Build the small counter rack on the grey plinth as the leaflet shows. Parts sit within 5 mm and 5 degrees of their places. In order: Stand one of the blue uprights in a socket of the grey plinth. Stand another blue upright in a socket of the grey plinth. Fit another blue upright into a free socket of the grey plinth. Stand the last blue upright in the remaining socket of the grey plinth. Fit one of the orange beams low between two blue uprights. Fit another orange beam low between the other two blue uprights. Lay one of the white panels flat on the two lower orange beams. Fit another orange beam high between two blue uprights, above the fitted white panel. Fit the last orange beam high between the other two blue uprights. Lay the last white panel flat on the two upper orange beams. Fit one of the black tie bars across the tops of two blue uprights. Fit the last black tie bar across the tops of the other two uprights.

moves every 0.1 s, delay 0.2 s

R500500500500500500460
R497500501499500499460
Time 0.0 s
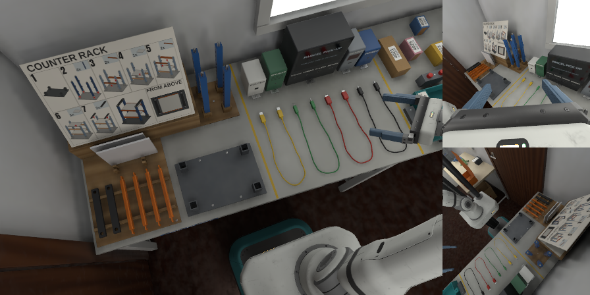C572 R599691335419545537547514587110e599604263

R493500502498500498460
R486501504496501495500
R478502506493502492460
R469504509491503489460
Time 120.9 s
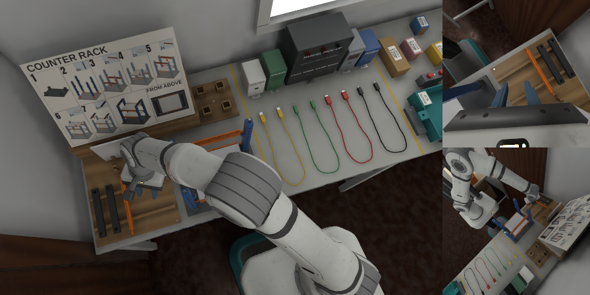C572 R442743289491595470401495513034e508627272

R467517495504482499500
R467512495503484499500
R471508496502487499500
R479505497502491499500
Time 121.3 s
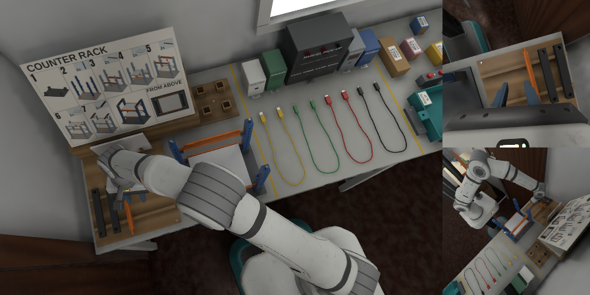C572 R430754287501597474401497486034e495640272

R487503498501494500500
R495501499
hold
hold
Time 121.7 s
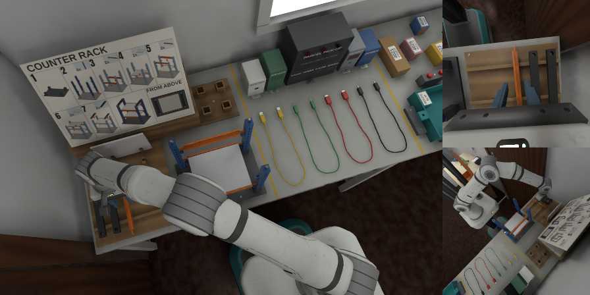C572 R421757286506597477404499471034e489649270

R500505500
R500512500
R500521500
R499526499
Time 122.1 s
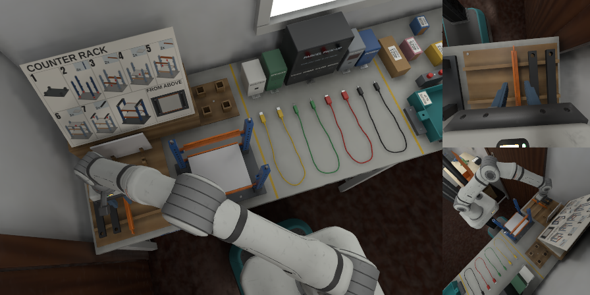C572 R420757286506597477404499471034e488650270

R500523499
R500516500
R500507500
R500502500
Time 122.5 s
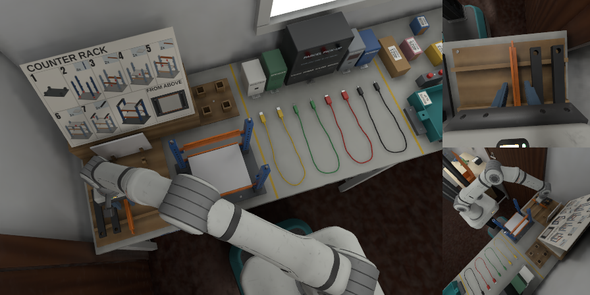C572 R420767286506597477404499471034e486656271

hold
R500500500501500500466
hold
hold
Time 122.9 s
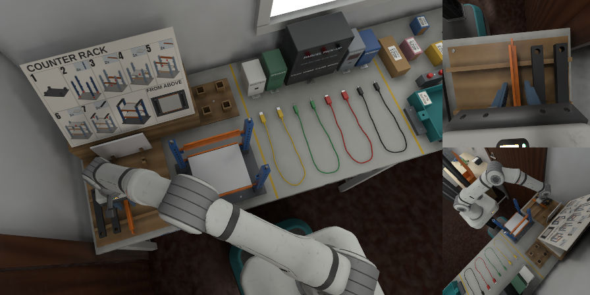C572 R420769286506597477404499471034e485657271

hold
hold
hold
hold
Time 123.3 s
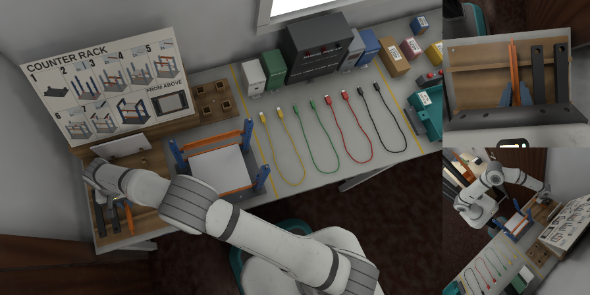C572 R420769286506597478404499471014e485657271

hold
R500495500
R500489500
R501479500500501500500
R502470499500502500500
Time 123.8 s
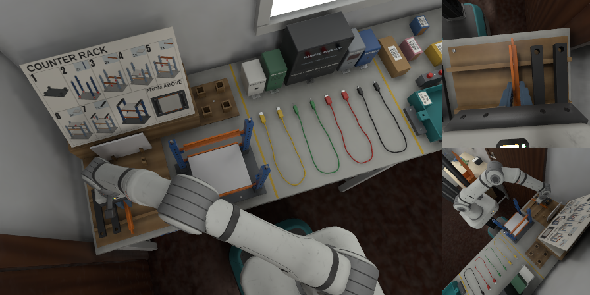C572 R420768286506597478404499471013e485656271

R505462498499506500500
R507457497499509500500
R511454495500513500500
R514453494500517500500
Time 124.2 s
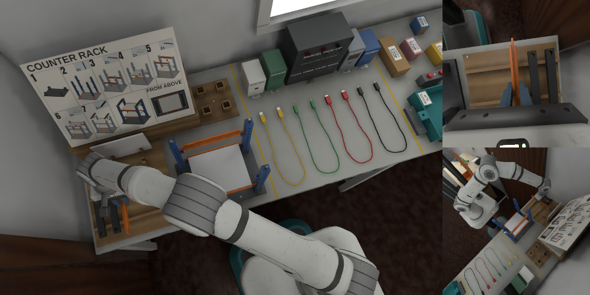C572 R421755285504597477403499477013e489648270

R516453493500519500500
R517454494500519499500
R518456496500518499500
R521460498500518500500
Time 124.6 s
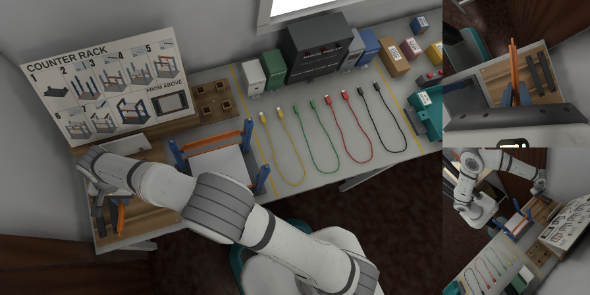C572 R428735282498597476400498502013e500632266

R527470503500519500500
R533479508499519500500
R539488513499519499500
R543494517500519499500
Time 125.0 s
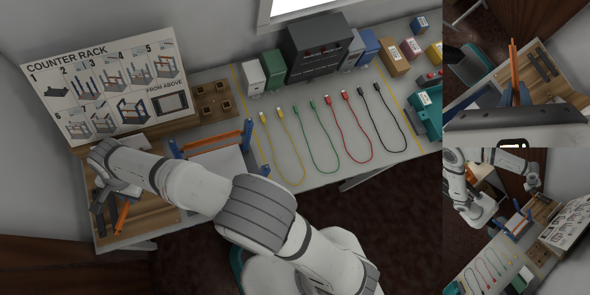C572 R438720283491597478404498529013e513618262

R545497519500519500500
R546498519500518500500
R546498519500518499500
R546497518501519499500
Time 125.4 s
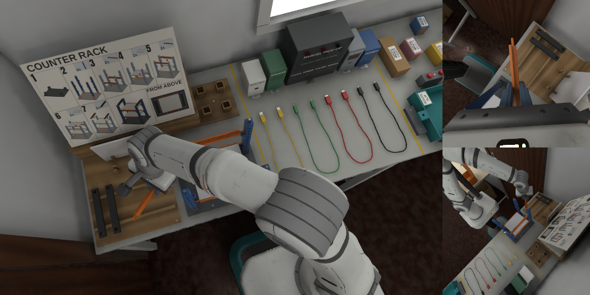C572 R456717290485597480417499555013e528609262

R545497518501519499500
R546497519500519500500
R546498520500518500500
R545498518500517499500
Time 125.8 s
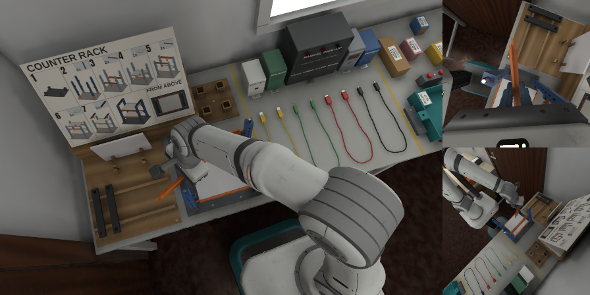C572 R476717299481597485435499576013e541603260

R542499509500515499500
R537501500500511500500
R529504489500507500500
R520506481
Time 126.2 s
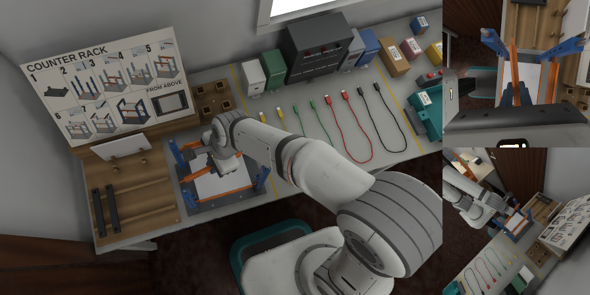C572 R494716305477597490455499590013e552600257

R512505481500501499500
R506504485
R502502492
hold
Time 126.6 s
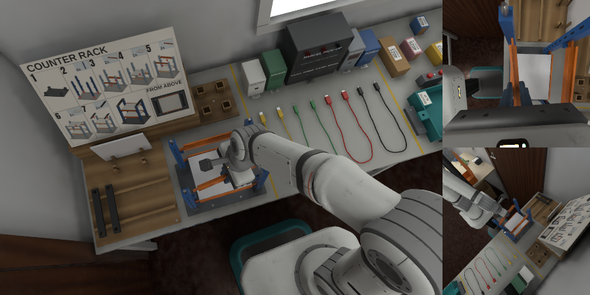C572 R502718298477597491460499592013e557598252

hold
hold
R499500500
R497500499501501500500
R495500498501502500500
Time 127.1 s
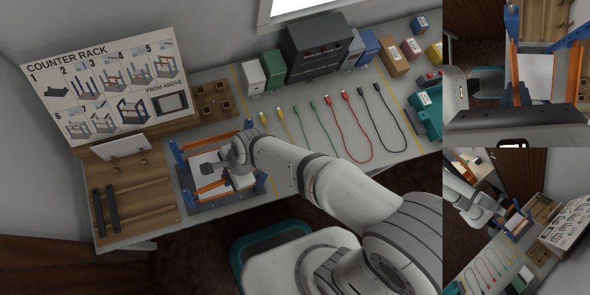C572 R503719297477597491460499591013e558597251

R496500497500503500500
R498501496500504500500
R500501496500505500500
R501500495500506500500
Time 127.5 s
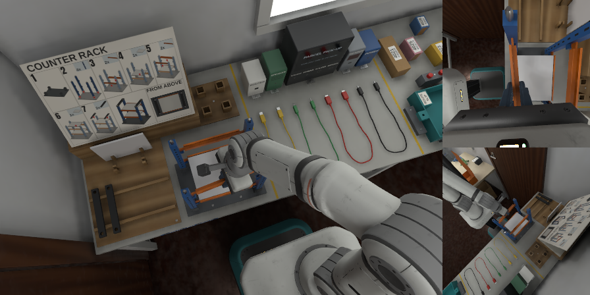C572 R501719296477597492463499593013e557597250

R502500496500505500500
R502501497500503500500
R501501499
R500502500
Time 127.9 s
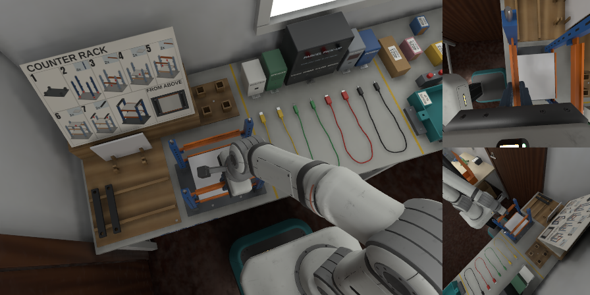C572 R501720294477597494470499595013e558597249

R500504501
R501505500
R501505500
R500505500
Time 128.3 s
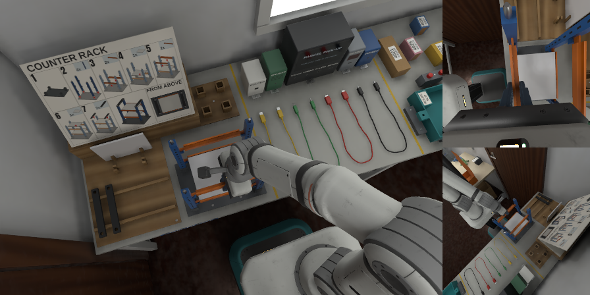C572 R502721294477597494470499595013e558597249

R500505500
R500506500
R500505500
R500503500
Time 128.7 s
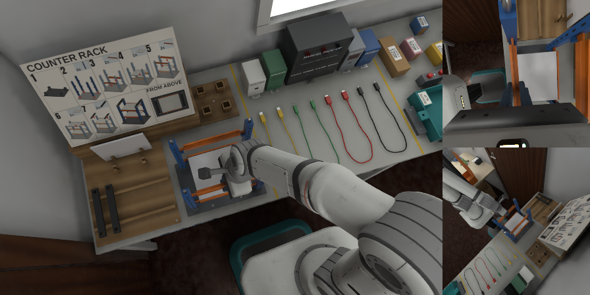C572 R502723294477597494470499595013e557598251

hold
hold
R500500500500500500521
hold
hold
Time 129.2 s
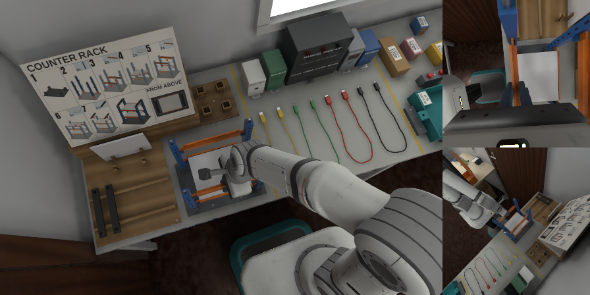C572 R502725294477597494470499595013e556598252

hold
hold
hold
hold
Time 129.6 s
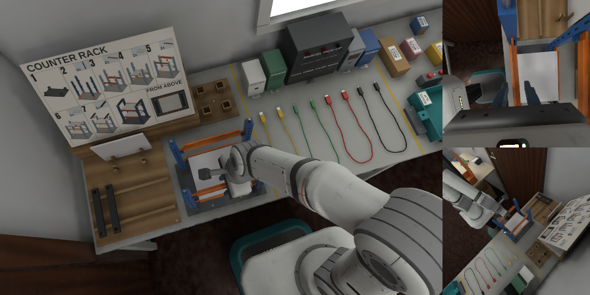C572 R502725294477597494470499595034e556598252

hold
R500496500
R500490500
R499482501500500501500
R497476504
R491476512499500503500
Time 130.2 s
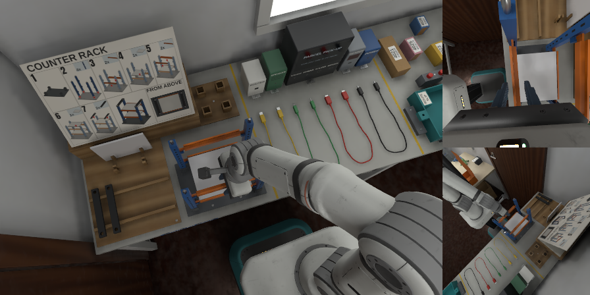C572 R502722294477597494470499595034e557598251

R484480520498500505500
R476487531497500507500
R471494539497500509492
R469498543497500511500
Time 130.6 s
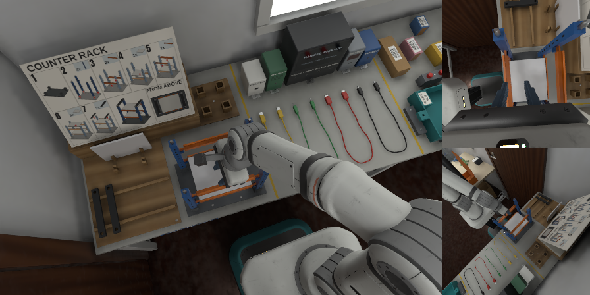C572 R497713300471595492470499595034e559597249

R468499544497500511500
R468500543497500511500
R466502542497500511500
R464506538497501512500
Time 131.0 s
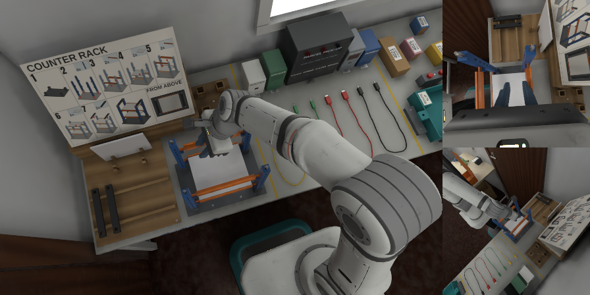C572 R483711318458590487470499595026e551601263

R462510533497501512500
R459516526497500511500
R457521519497500511500
R455525512497500511500
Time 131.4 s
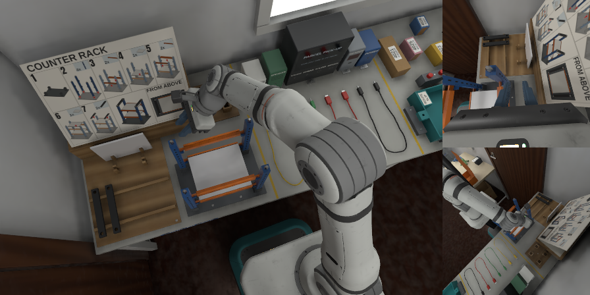C572 R467714334443581483471499596026e542610280

R455527507497500511500
R459526505498501510500
R466523504498501509500
R476516501498501507500
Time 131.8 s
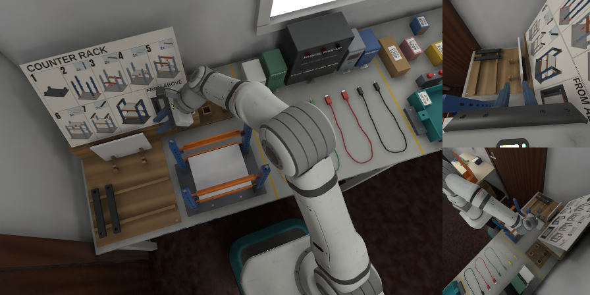C572 R448725339432570479470500595026e531623292

R485509500499500504500
R493504500
hold
hold
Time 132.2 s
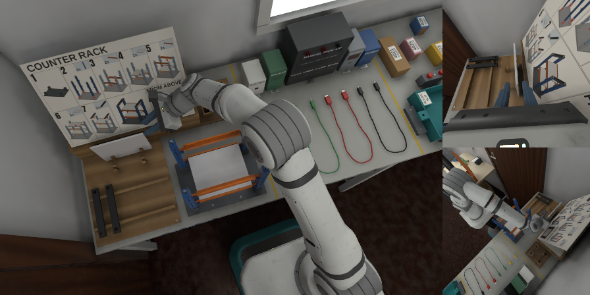C572 R439731340426564478471499596026e525632298

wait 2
R497502498
R493505497
R488511496
R483515495
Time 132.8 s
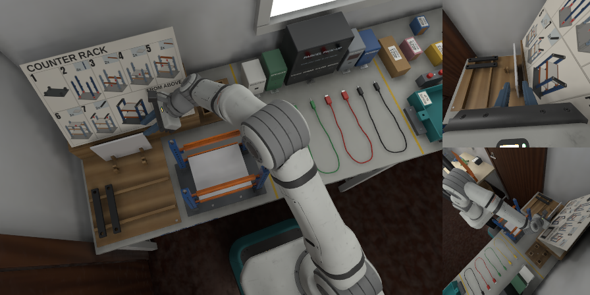C572 R439732340426564478471499596026e524633298

R481516495
R482516494500501500500
R486512495
R491507497
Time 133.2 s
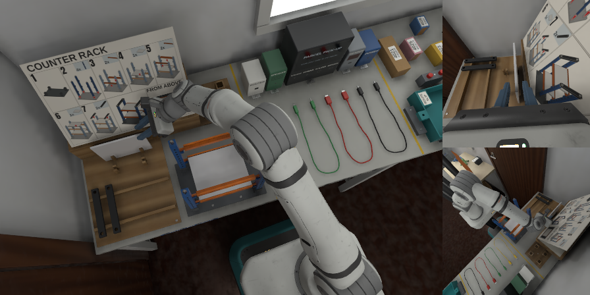C572 R432737338427564478470499596026e519637299

R496503498
R499501499
hold
R500500500500500500474
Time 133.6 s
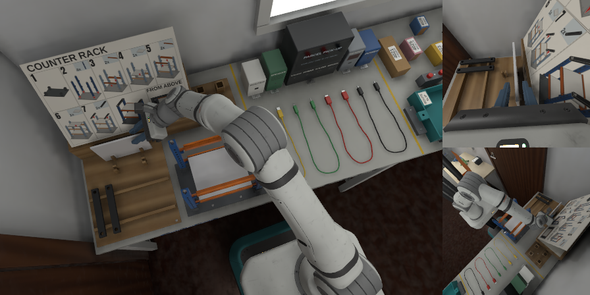C572 R428741336426564478471499596026e516640299

hold
hold
hold
hold
